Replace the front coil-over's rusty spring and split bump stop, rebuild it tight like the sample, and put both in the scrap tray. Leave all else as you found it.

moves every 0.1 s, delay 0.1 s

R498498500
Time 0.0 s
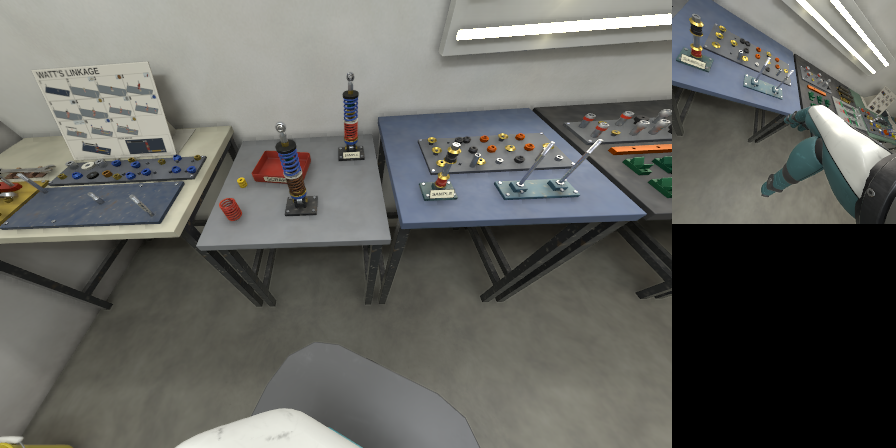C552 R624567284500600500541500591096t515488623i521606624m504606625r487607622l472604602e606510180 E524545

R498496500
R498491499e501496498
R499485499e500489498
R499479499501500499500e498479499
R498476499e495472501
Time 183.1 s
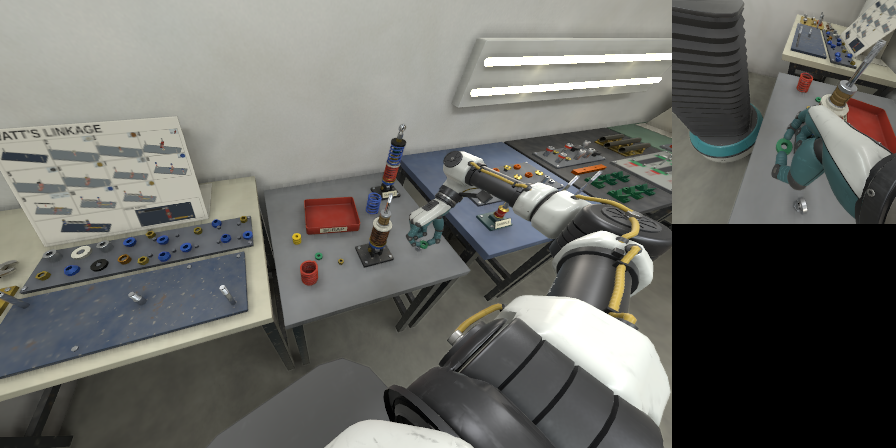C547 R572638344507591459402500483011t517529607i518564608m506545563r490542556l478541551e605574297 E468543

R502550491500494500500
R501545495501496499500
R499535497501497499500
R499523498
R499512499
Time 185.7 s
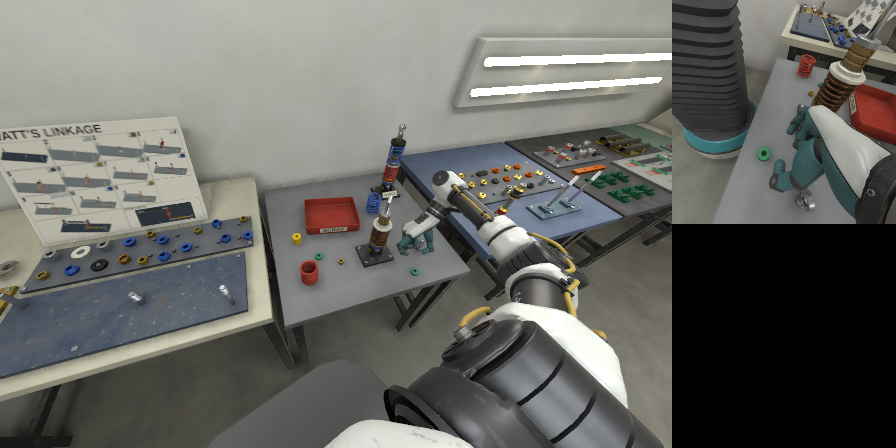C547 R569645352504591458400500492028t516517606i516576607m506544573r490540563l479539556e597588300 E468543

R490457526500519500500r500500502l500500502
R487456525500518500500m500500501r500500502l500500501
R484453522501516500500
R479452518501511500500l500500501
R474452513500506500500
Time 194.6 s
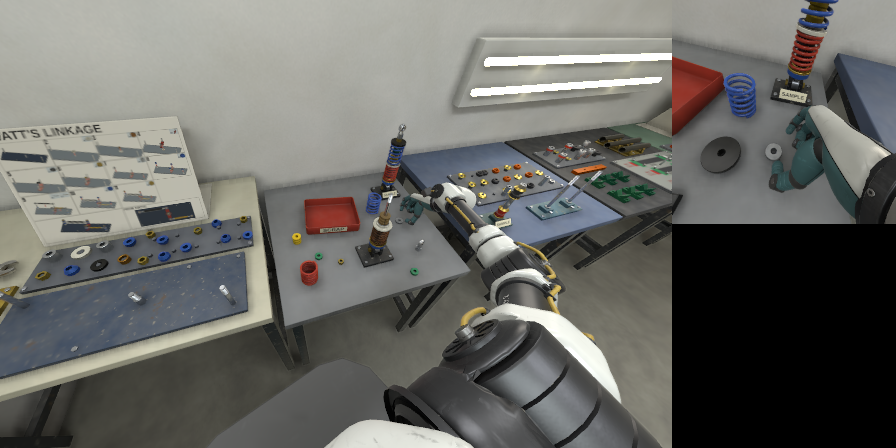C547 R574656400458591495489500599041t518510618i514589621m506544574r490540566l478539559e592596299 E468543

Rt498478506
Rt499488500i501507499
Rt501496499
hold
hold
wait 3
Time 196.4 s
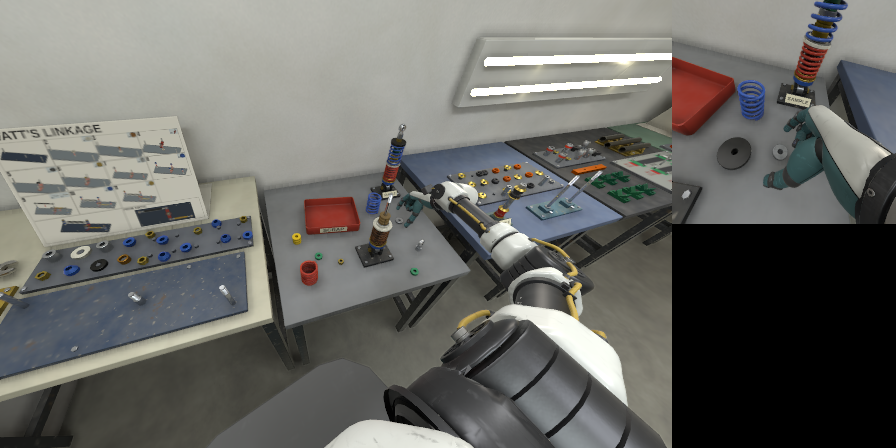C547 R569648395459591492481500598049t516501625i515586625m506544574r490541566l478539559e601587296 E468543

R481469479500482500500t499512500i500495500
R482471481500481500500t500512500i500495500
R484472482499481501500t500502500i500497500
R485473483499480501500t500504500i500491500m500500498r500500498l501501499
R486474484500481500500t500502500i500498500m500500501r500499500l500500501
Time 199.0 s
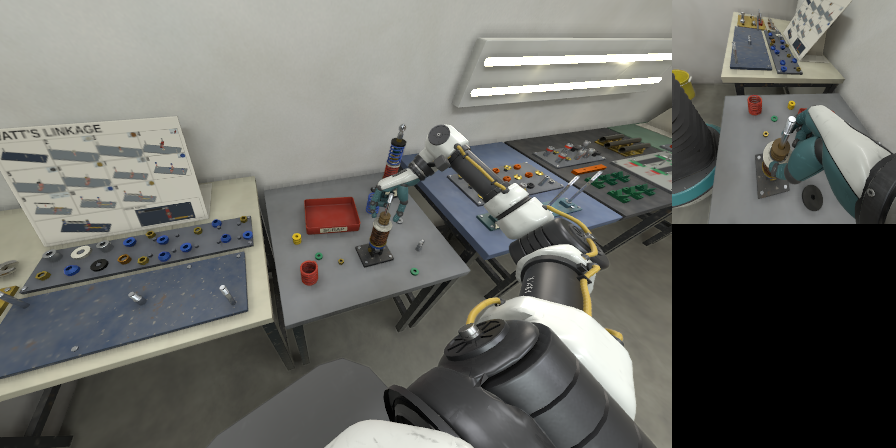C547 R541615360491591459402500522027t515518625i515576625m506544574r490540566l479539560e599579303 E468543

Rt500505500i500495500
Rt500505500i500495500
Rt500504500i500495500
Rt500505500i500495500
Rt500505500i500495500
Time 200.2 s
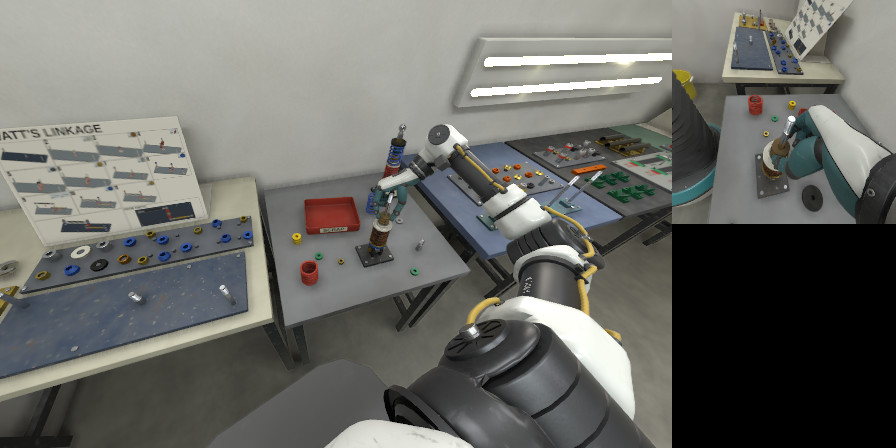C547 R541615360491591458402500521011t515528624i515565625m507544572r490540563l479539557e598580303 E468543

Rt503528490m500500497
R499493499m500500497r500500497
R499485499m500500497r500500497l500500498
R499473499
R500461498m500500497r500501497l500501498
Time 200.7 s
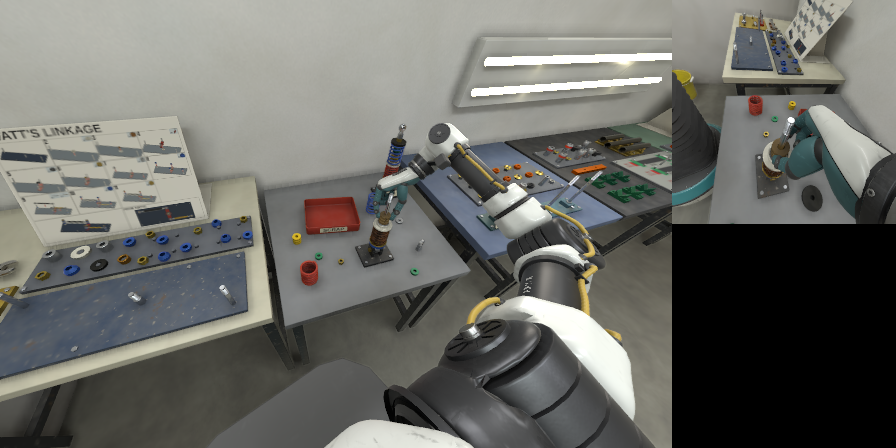C547 R541613359491590458402500521011t515528624i515565625m507544567r490540559l479539554e598578303 E468543

R500454498
R500448499m500500497l500501499
R500448500
R500450500m500501498r499501499l500501499
R495454503500504500500
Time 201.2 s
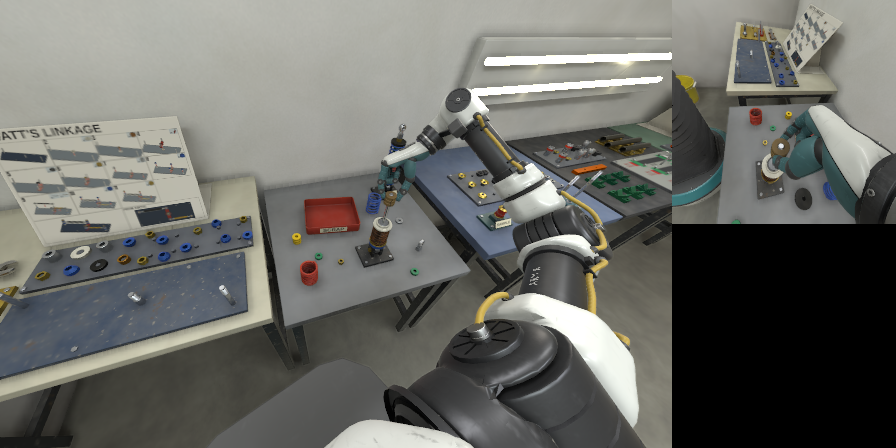C547 R541592360491591459402500521011t514528624i515565625m507544563r490541557l479540552e596573307 E468543

R487458509500510500500
R480476513500515500500r500502499l500501499
R477503515500518500500
R477519516500519500500
R479522515500519500500
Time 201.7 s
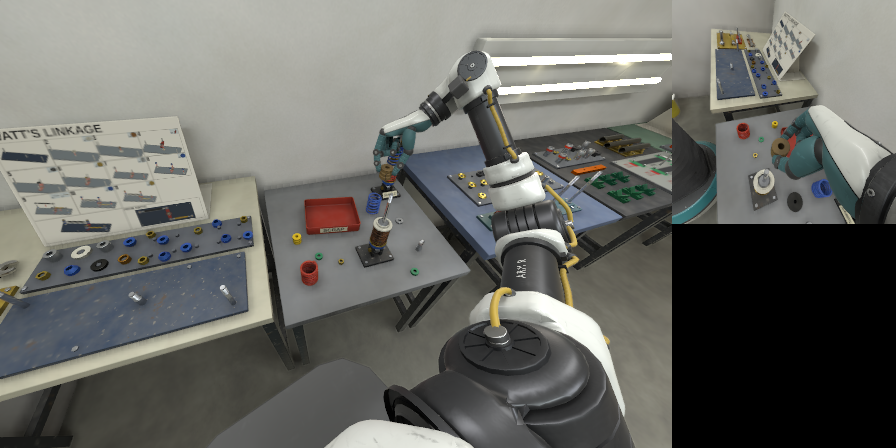C547 R533582366483591461409500541011t515528624i515565625m507545563r490543556l478542551e591577311 E468543

R480519514500520500500
R481519513501520500500
R481518512501519500500
R481518512501519500500
R480518513500519500500
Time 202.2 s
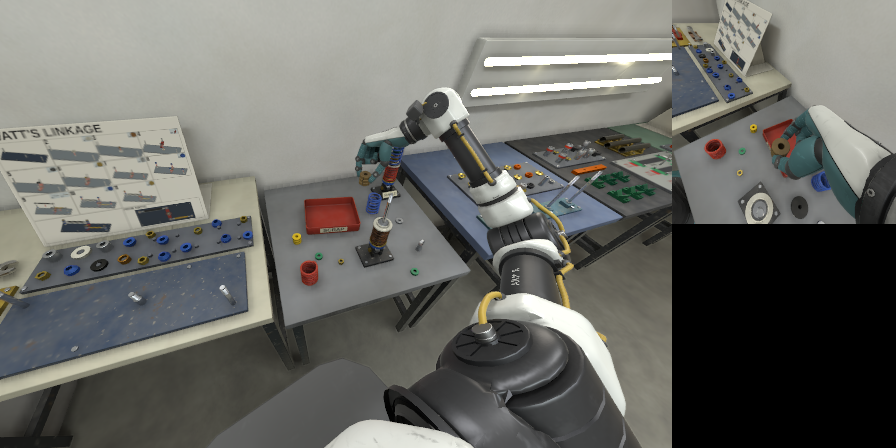C547 R523593374471591469428500569011t515528624i515565625m507545563r490543556l478542551e590584309 E468543

R479520514500520500500
R477521515501520500500
R476522516501519500500
R473526519501517500500
R469530523500514500500
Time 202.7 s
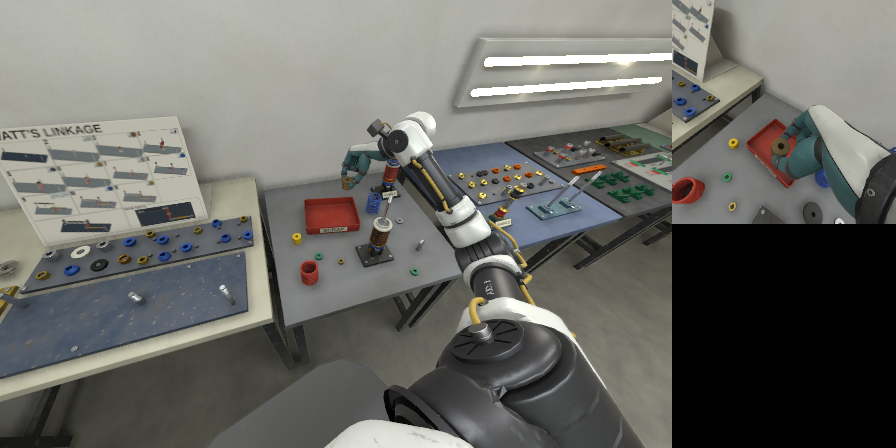C547 R512604382462590481454500589011t515528624i515565625m507545563r490543556l478542551e574602309 E468543

R465535525500509500500
R465538525501504499500
R467542522501501499500
R472545519t505528489
R477549516
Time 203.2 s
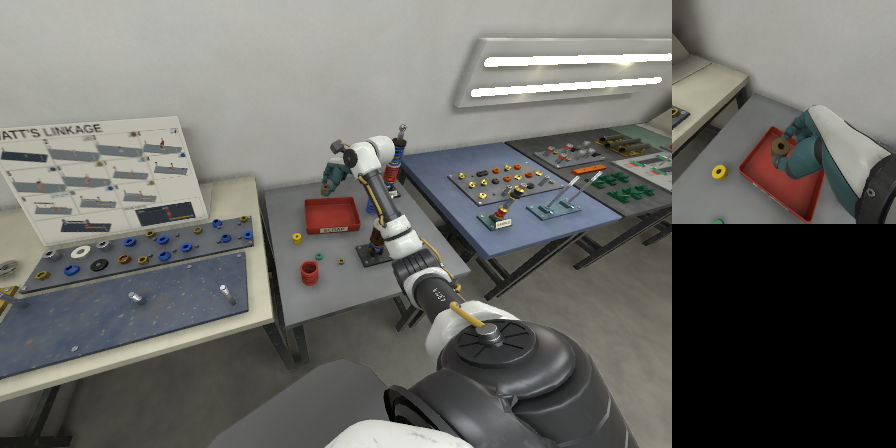C547 R497621394460590485465500594011t515528624i515565625m507545563r490543556l478542550e550613310 E468543

R482553513
R488553509
R494549504t502527490
R498539501
R499527499
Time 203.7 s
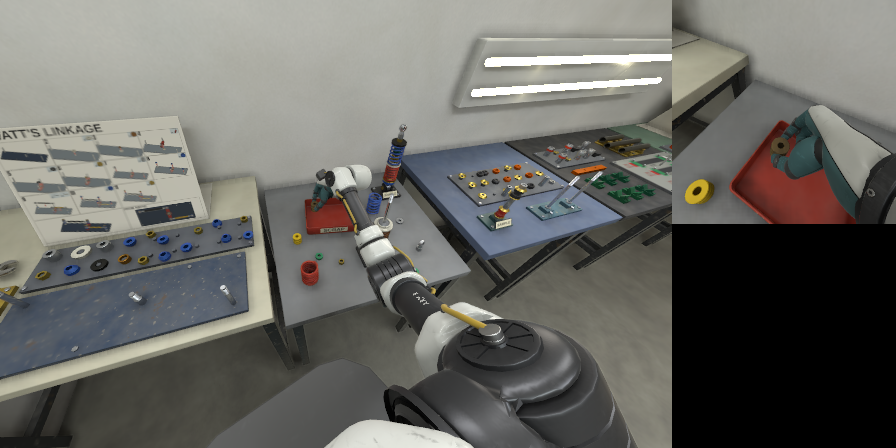C547 R489649400460591484464501593011t517529624i515565625m507545563r490543556l478542550e537616307 E468543

R500514499
R500505499t501527490
hold
hold
hold
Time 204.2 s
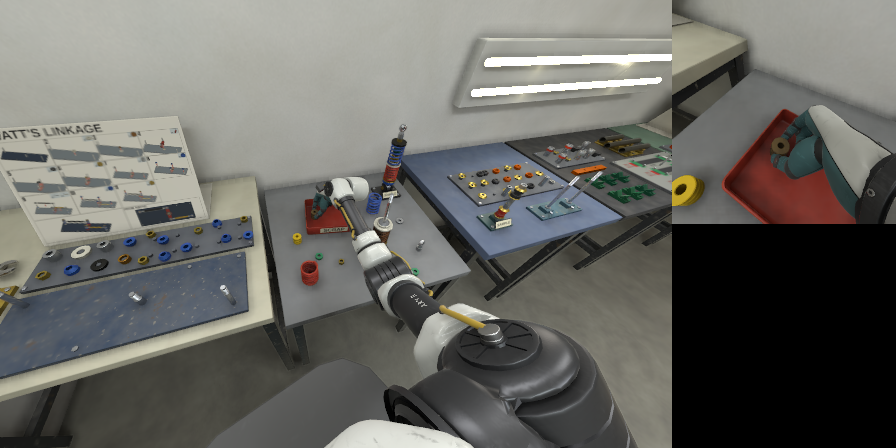C547 R489656400461591485465500594011t517529624i515565625m507545563r490543556l478542550e537616307 E468543

R499498499500499500500t500514496i502486496
Rt501500500i500499500
Rt500498500i500502500
Rt500496500i500504500
Rt499490500i500510500m500499503r500499502l500499501
R500496498t498477499i500524499m500499507r500496503l501498505
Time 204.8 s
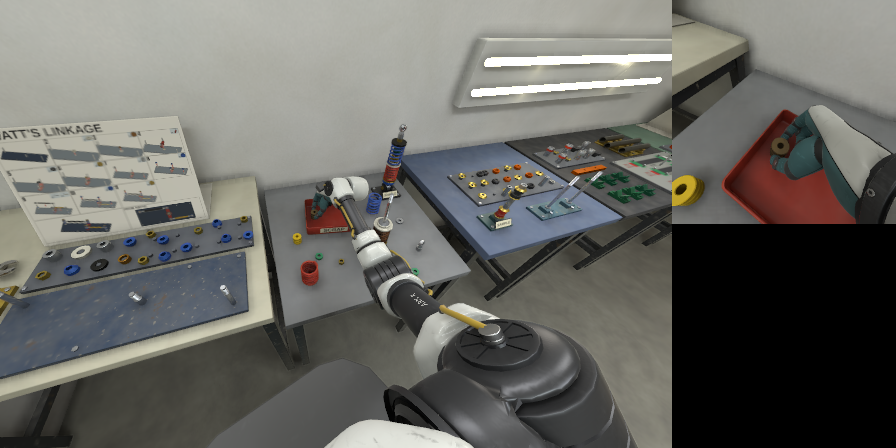C547 R489656400461591484464500593016t517525624i515568625m507545563r490543556l478542551e536616307 E468543

R501490499t498479500i500520500m500498507r500499505l500498504
R501481499500499500500t499486500m500499507r500499504l501498506
R502467499500497500500m499500505r500501505
R502456499500495500500r500499505l501499504
R504447500501492500500m500501502r500499504
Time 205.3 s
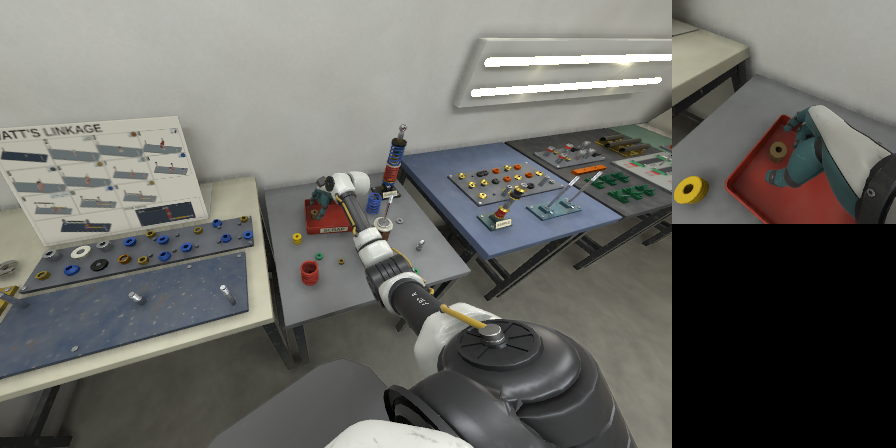C547 R489647400461591483461500592048t516503624i515590625m506543572r490541562l479539557e538614309 E468543

R504444500500490500500r500500502
R507441500500488500500m500500501r500500501
R508442499500486500500
R511442498500485500500
R515444497500484500500
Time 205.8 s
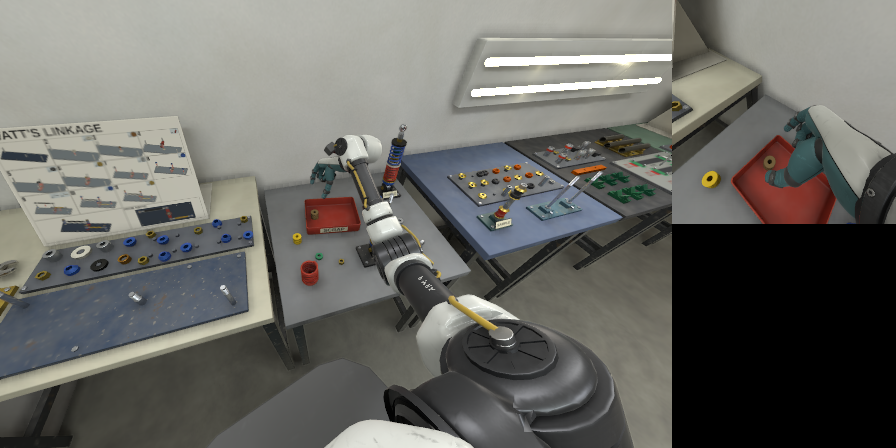C547 R493620400465591477444500583048t515503625i515590625m506544574r490540566l479539559e541601319 E468543

R522448495500484500500
R531456493500484500500
R541474489500483500500
R548492485500483500500
R550505480499483500500
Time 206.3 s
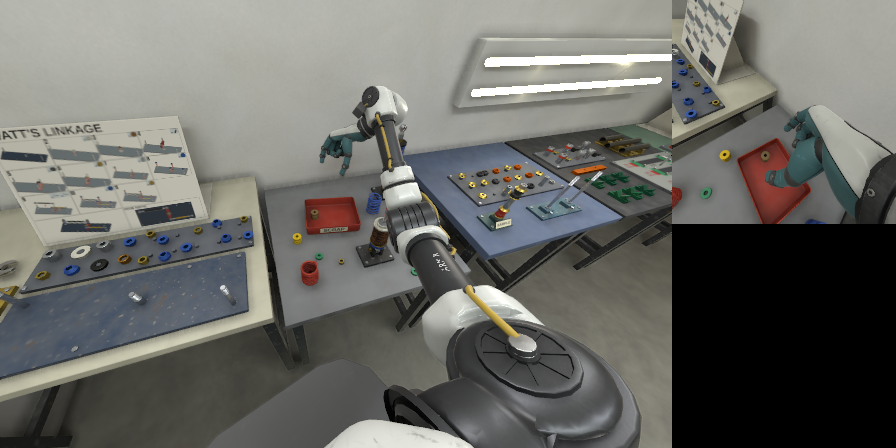C547 R508600397473591468423500564048t515503625i515590625m506543574r490540566l479539559e550588325 E468543

R548510475499483500500
R543512468500484500500
R539512463500485500500
R535512458500486500500
R532512455499487500500
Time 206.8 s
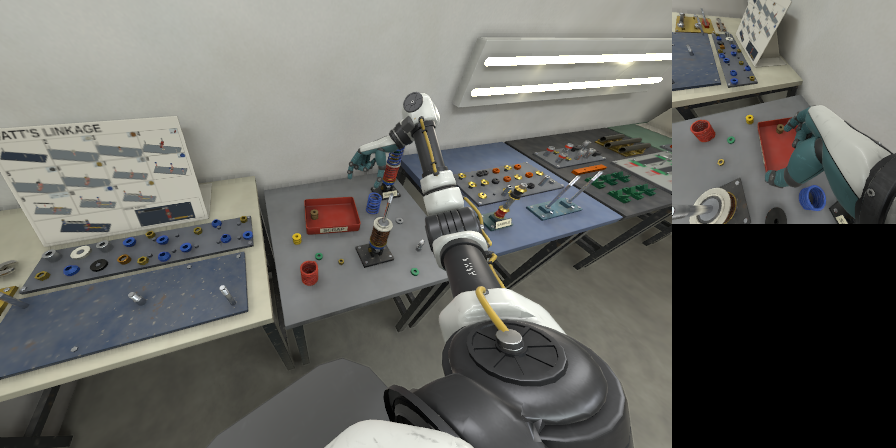C547 R530606383483591462409500541048t515503625i515590625m506543574r490540566l479539559e573590317 E468543

R527516455499488500500
R522520456499489500500
R513525464500492500500
R505526473500495500500
R500523483
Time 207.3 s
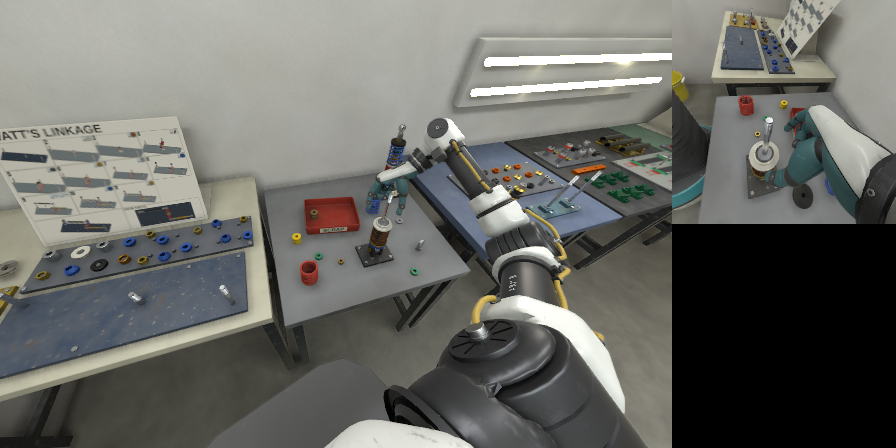C547 R542617363491591459403500523048t515503625i515590625m506543574r490540566l479539559e595583304 E468543

R498516490
R498507495
hold
hold
Rt499504500i500495500
R500499499500499500500
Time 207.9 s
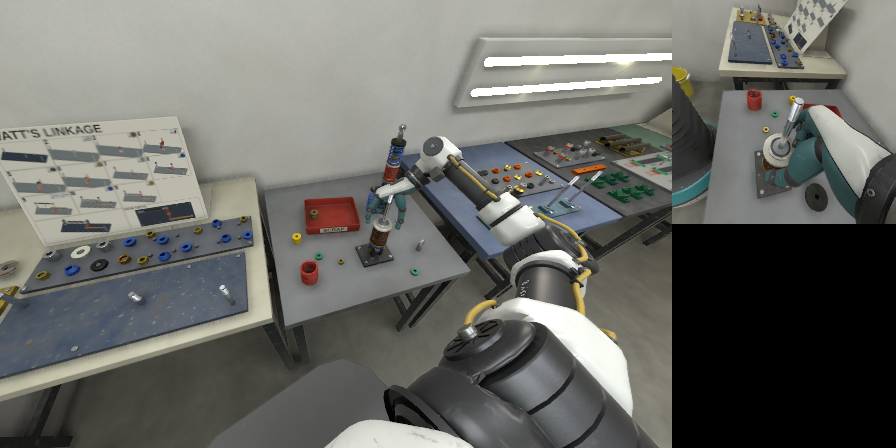C547 R541623360491591459402500522048t515503625i515590625m506543574r490540566l479539559e598583302 E468543

Rt500504500i500495500
Rt500504500i500495500
Rt500504500i500495500
Ri500495500
Rt500504500i500495500
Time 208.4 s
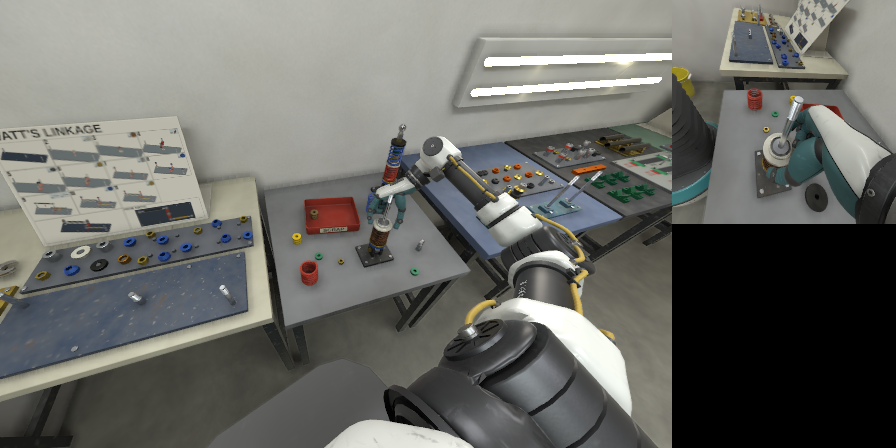C547 R541623360491591459402500521038t515510625i515581625m506543574r490540566l479539559e597584302 E468543

Ri500495500
Rt500504500i500501500
Rt500501500i500498500
Rt501506499i501493499m500500498r500500499l500501499
Rt501509499i501487498m500500497r500500497l500500497
Rt501510499l501500497
Rt500512499i501487498m500500497r500500497l501501497
Ri501487499m500500497r500500497l501501498
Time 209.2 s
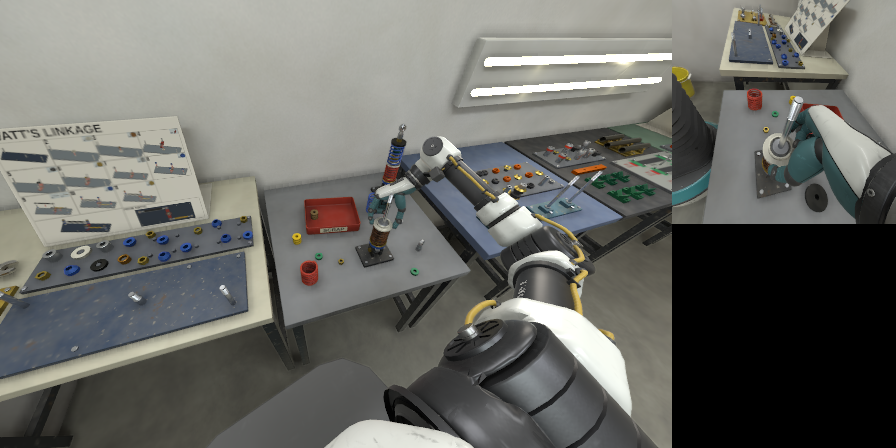C547 R541623360491591459402500521033t515512624i515578625m506544571r490540563l479539556e597584302 E468543

Rm500500497l500500498
R500498498t501512499m500500497r500500497l500500498
hold
Rm500500497r500501497l500501498
R500498498
Rm501500497l500501498
Rr499501498
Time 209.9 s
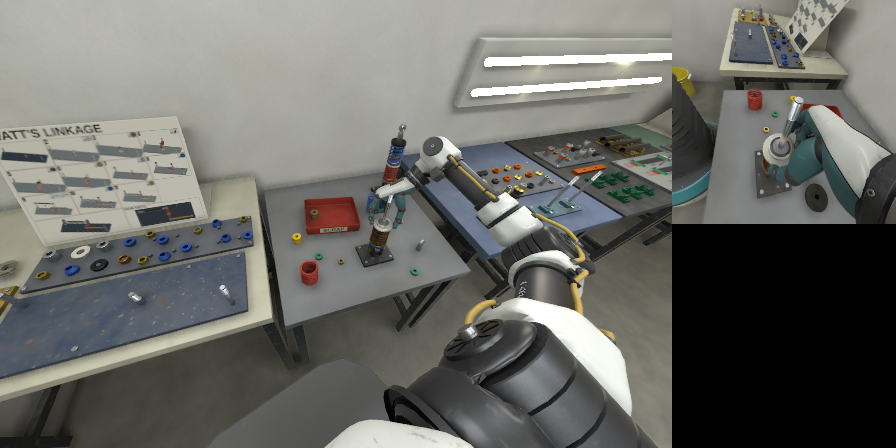C547 R541623360491591459402500521033t514513624i514578625m506544565r490541557l479541552e597583302 E468543

hold
R500494498m500501499r499501499l500501499
R500486498
R500475498m500501499r500502499
R500466498
R500460498
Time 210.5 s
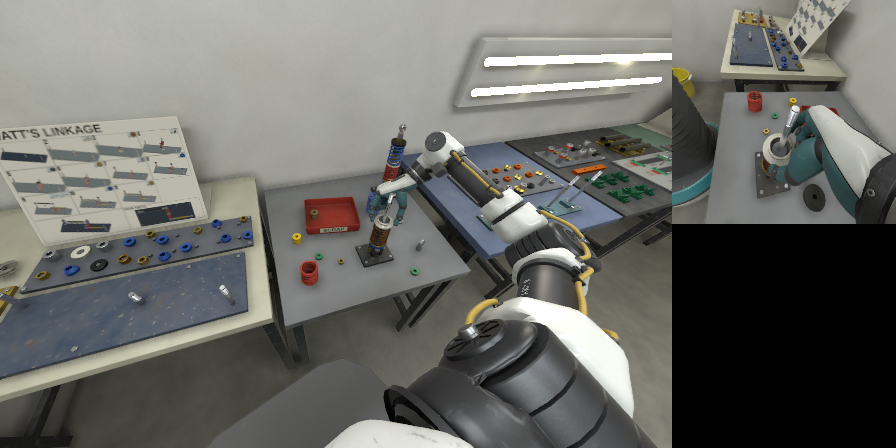C547 R541617360491591459402500521034t515513624i514578626m507545563r490543556l478542551e599579303 E468543

R500458498
R500458499
R500458499
R499457499
R498457498
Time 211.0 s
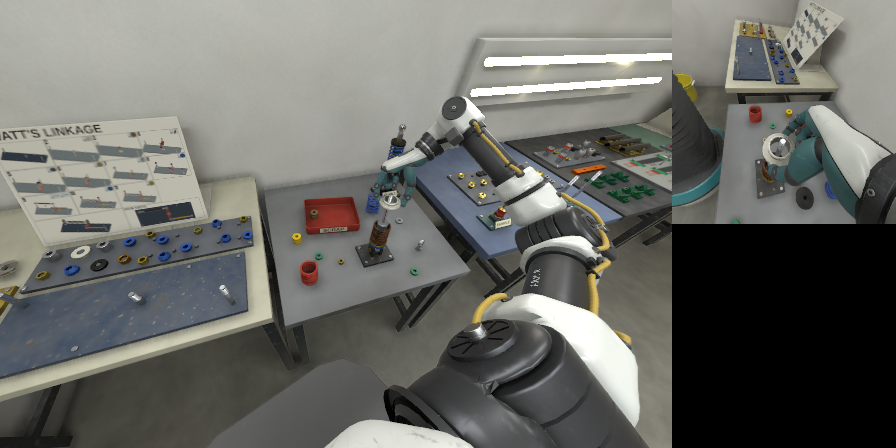C547 R542596360491591459402500521034t515513624i514578626m507545563r490543555l478542551e598573306 E468543

R491464502500502500500
R477475508500504500500
R465495513500506500500
R458515515500507500500
R458529516500509500500
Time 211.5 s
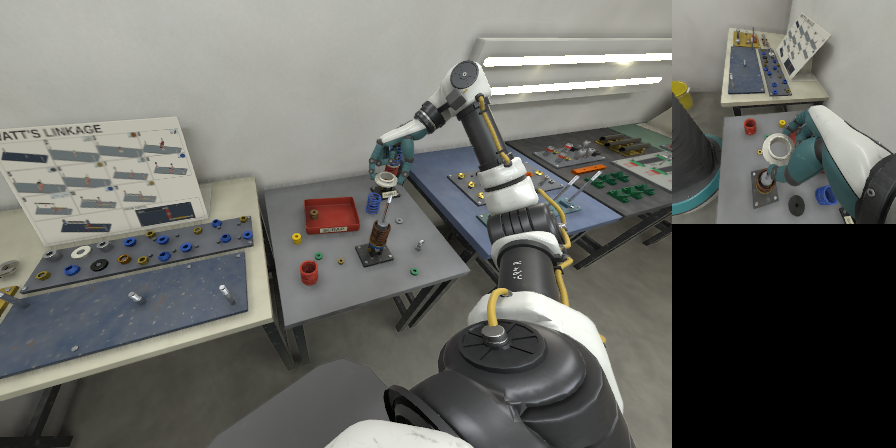C547 R532586364489591460404500527034t515513624i514578626m507545563r490543555l478542551e584582314 E468543

R460534515500510500500
R460534515500511500500
R459534515500511500500
R459534515501512500500
R460534515501512500500
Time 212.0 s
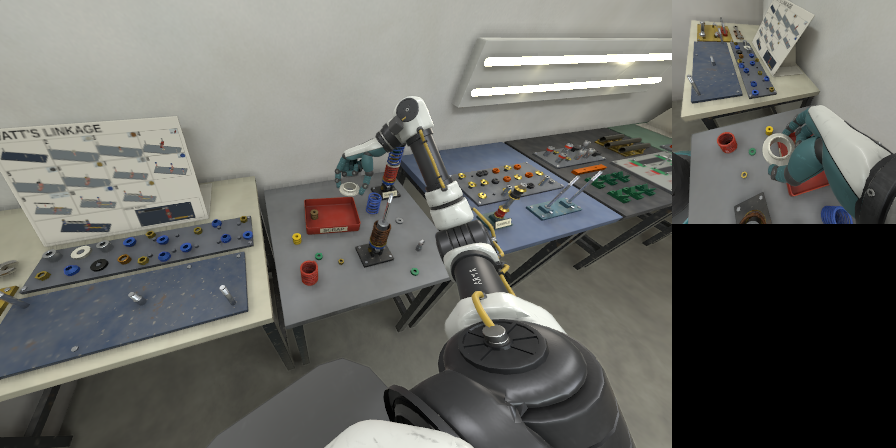C547 R511603372482590461410500544034t515513624i514578626m507545563r490543555l478542551e566598316 E468543

R460534515501513500500
R459534516501513500500
R459534515501513500500
R459534515501512500500
R460533515501512500500
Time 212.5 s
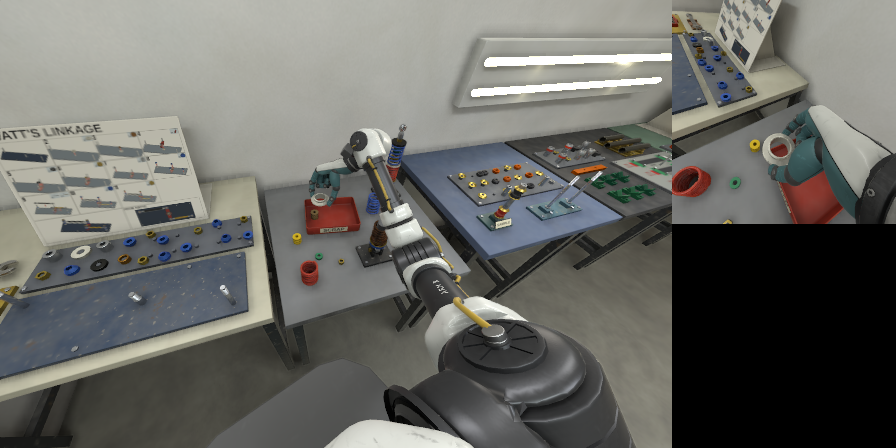C547 R491621381474590466422500562034t515513624i514578626m507545563r490543555l478542551e545610313 E468543

R460533516501511500500
R460534516501511500500
R460534516501510499500
R459534516501510499500
R459534516501509500500
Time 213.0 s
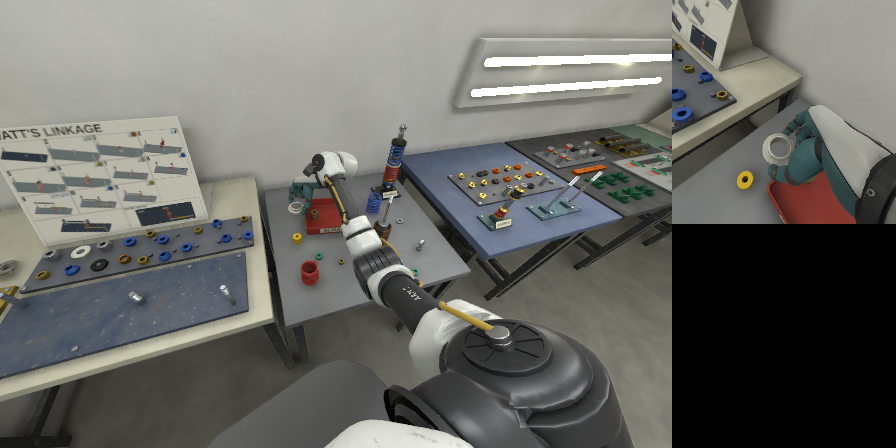C547 R470639389468590471434501575034t515513624i514578626m507545563r490543555l478542551e524610310 E468543

R465534513501507500500
R474534510502505500500
R485530507
R494523503501502500500
R500513500
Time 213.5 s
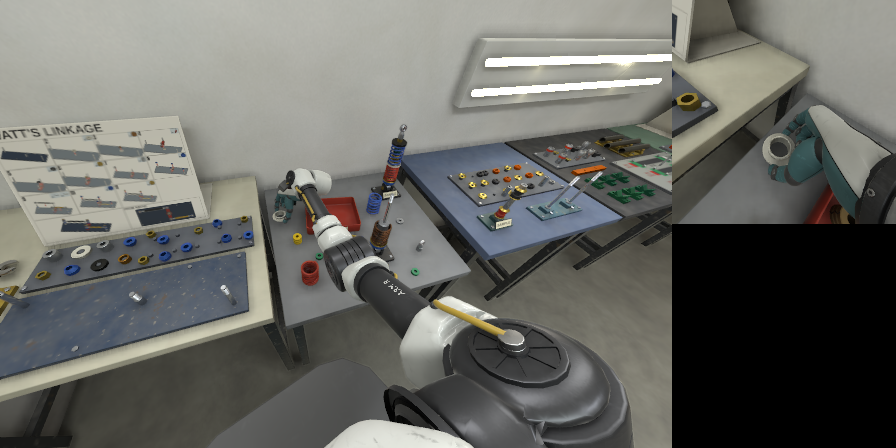C547 R456656395466591475441500581034t515513624i514578626m507545563r490543555l478542551e513603313 E468543

hold
hold
hold
hold
R500498499500499500500t500506499i501494499
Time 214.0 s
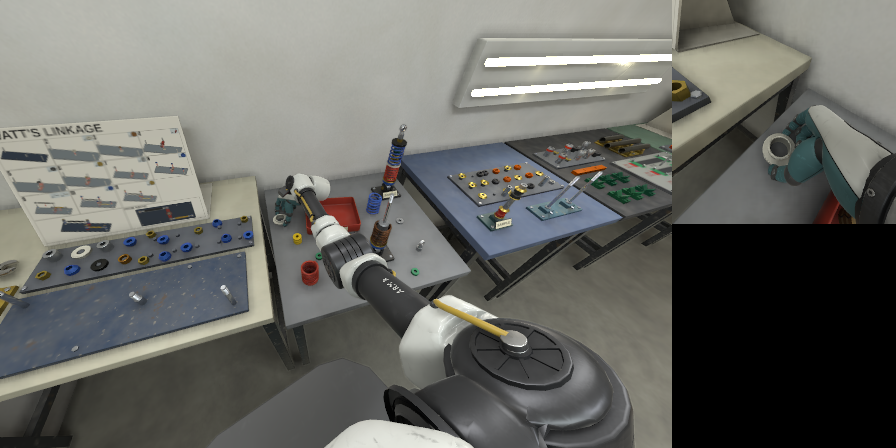C547 R456659395466591475442500581034t515513624i515578626m507545563r490543555l478542551e513603312 E468543

Rt500499500i500499500
R500497499500499500500t500498500i500502500
R501497499t500496500i500504500
R504490501t500492500i500511500m500499503r500499502l500499501
R508481502m500499506r500496503l501498505
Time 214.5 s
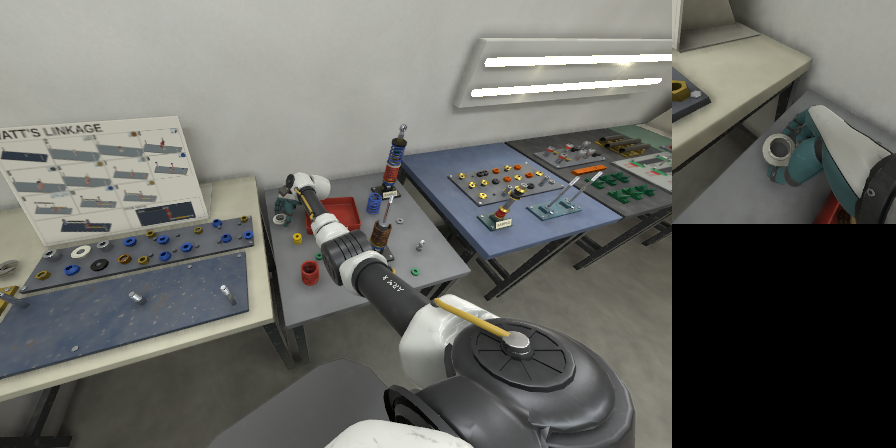C547 R457658395466591475441500581041t514508624i515583626m507545563r490543556l478542551e513602313 E468543

R516469501t500496500i500506500r500499505l500499504
R525461497m499500506r500499504l501498504
R533461489t500501500m499500506r500500507l500499504
R537466480r500499505l501499504
R540470474r500500504
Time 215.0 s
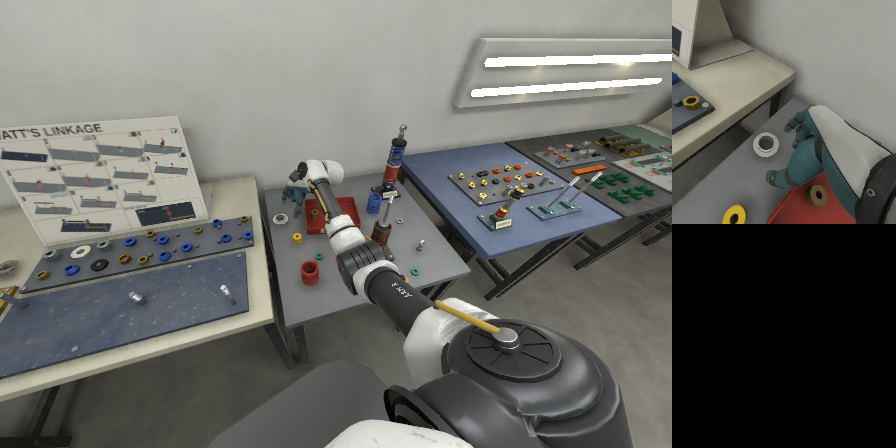C547 R470642393466591475441500581047t515504624i515589626m506544573r490540564l478539558e525611310 E468543

R542469472m500500501r500500502
R544469472l500500501
R545470473
R546470476499498500500
R548469478499497500500
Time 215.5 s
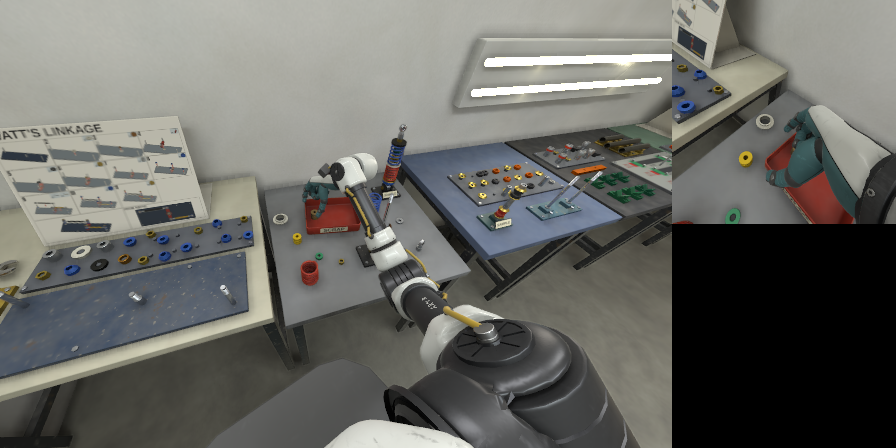C547 R492627380466591475441500580047t515504624i515589626m506544574r490540566l478539559e552617305 E468543

R548468482500492500500
R549468485500487501500
R548469490499483501500
R548470494499481500500
R546472496499481500500
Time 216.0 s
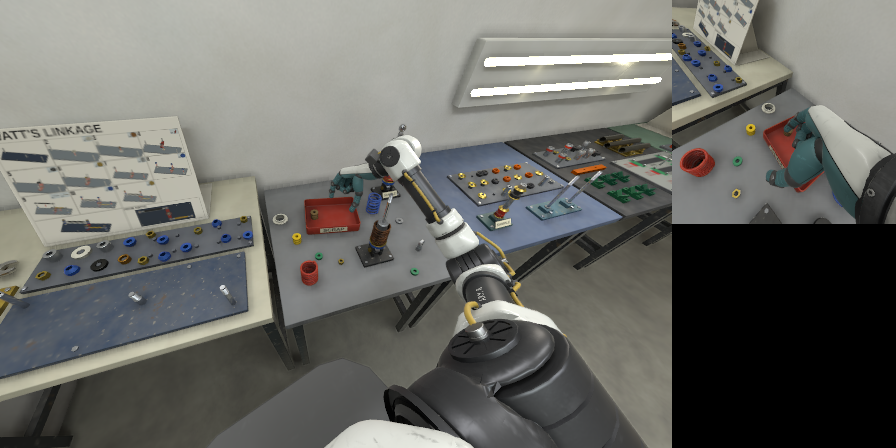C547 R515613374473591468424500565047t515504624i515589626m506544574r490540566l478539559e583597307 E468543

R545474497499481501500
R546481494500480501500
R546491489500480500500
R538511481500481500500
R527530475499482500500
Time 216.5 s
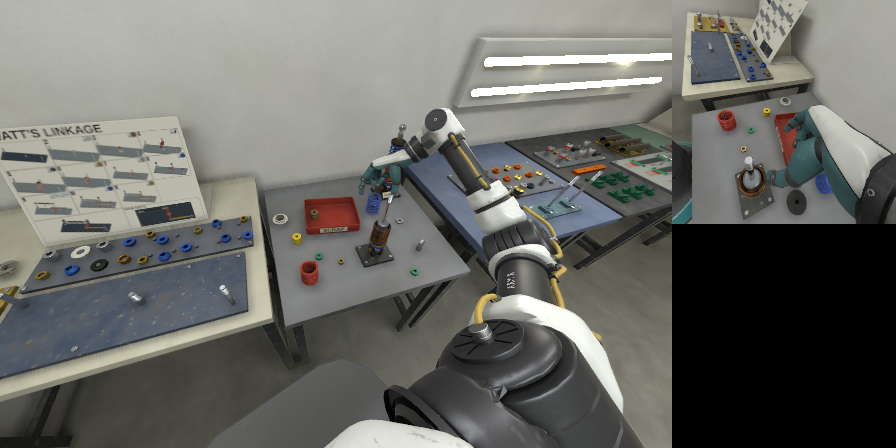C547 R538608369484591461407500537047t515505624i515589626m506544574r490540566l478539559e592583307 E468543

R514539475500486500500
R504537478500491500500
R499528484500495500500
R498520488
R499510494
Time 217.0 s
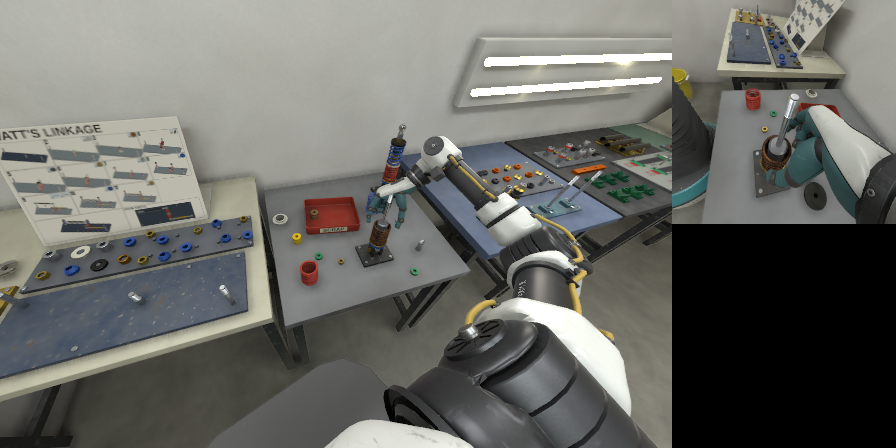C547 R542625360490591459402500522047t515505624i515589626m506544574r490540566l478539559e597584302 E468543

R499503497
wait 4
Rt500505500i500496500
R500498498500499500500
hold
Rt500504500i500496500
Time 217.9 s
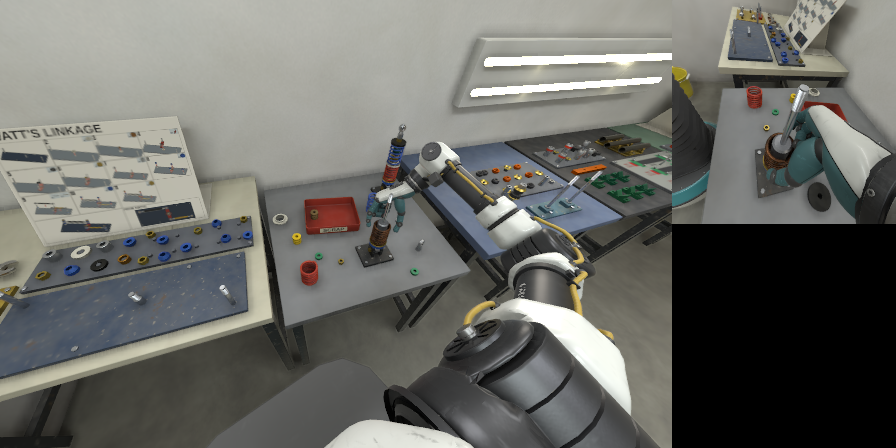C547 R542626359491591459402500522041t515508624i515586626m506544574r490540566l478539559e597585302 E468543

R499498499t500504500i500496500
Rt500504500i500496500
Rt500504500i500495500
Rt500503500i500495500
Rt500503500i500495500
Rt501500500i501499500
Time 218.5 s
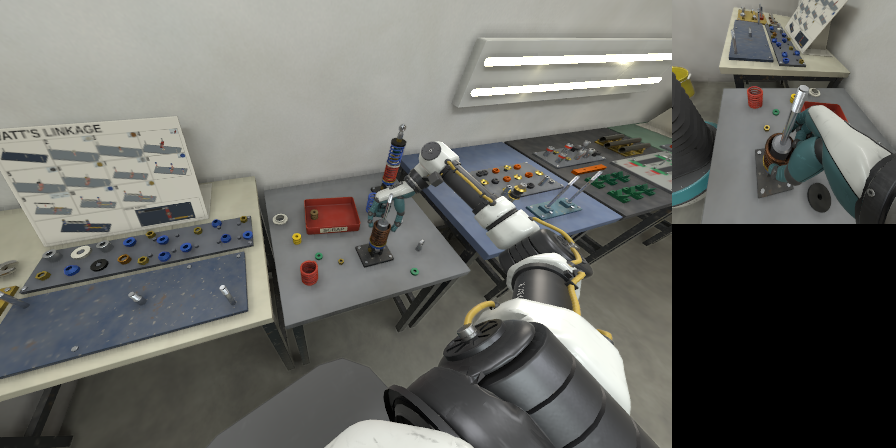C547 R541626360491591459402500521033t515514624i515579626m506544574r490540566l478539559e597585302 E468543

Rt501505499i501494499m500500499r500500499
Rt501511499i501489499m500500497r500500497l501500497
Rt501515498i501485498
R500493498m500500497r500500497
R500486498t501516498i502485497m500500497r500500497l501501497
R500475499m500500497
R500464499m500500497r500500497
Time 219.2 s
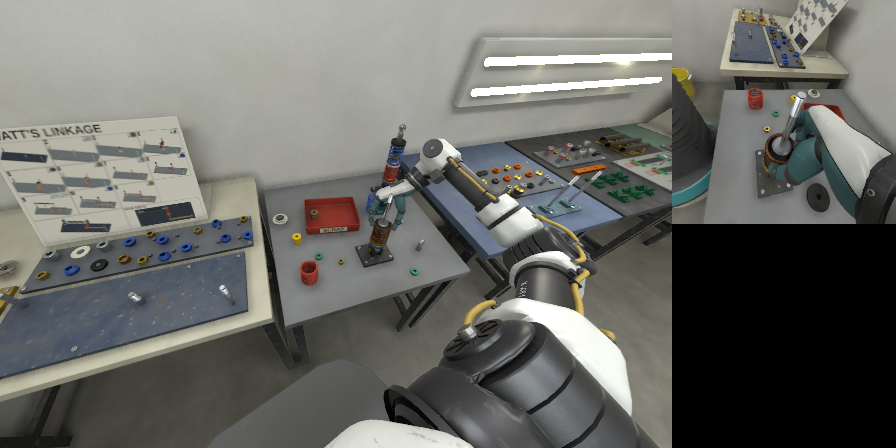C547 R542622359491590458402500521031t515515624i515577625m506544569r490540561l479540555e598582302 E468543

R500458499m500500497r500500497l500500498
R500456498
R499457498m500500497r500501497l500500498
R499457498
R500457499
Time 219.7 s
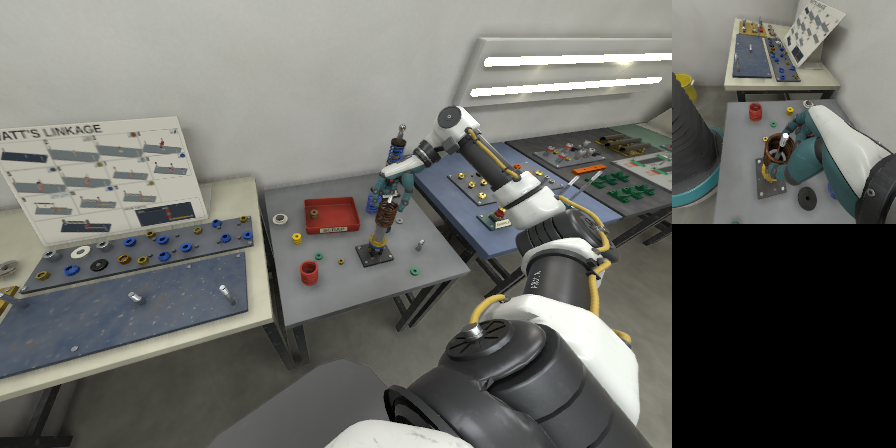C547 R541603359491591459402500521031t515515624i516577625m506544565r490541558l479540553e599575304 E468543

R500457499i501486498m500501498r499501499l500501499
R500458499
R499458498
R499456499500501500500i501485498r500501499l500501499
R498454499500504499500
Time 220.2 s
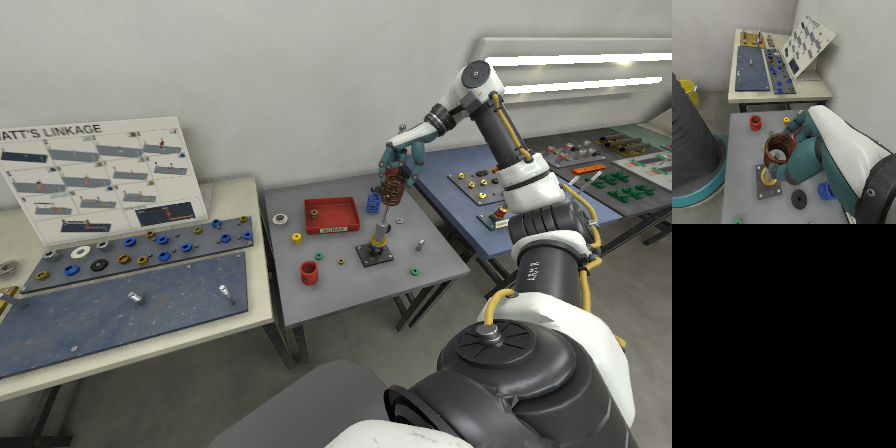C547 R541580360490591459402500522031t515515624i515577625m506545563r490542557l478541551e594573309 E468543

R494464506500509499500
R487482515500514500500
R482502521500517500500
R482515520500519500500
R485522517500519500500
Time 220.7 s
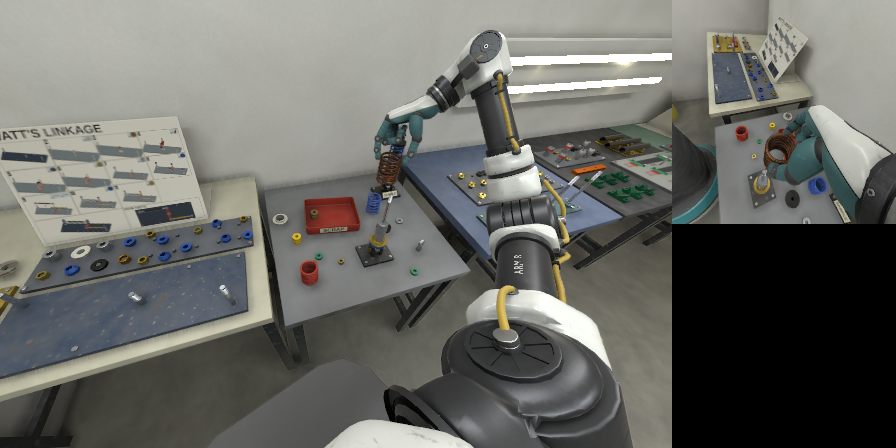C547 R535575367482590462410500544031t515515624i515577625m506545563r490542556l478542551e588575314 E468543

R487523515501519500500
R487521515501519500500
R487519514501519500500
R488519513501519500500
R488519513501519500500
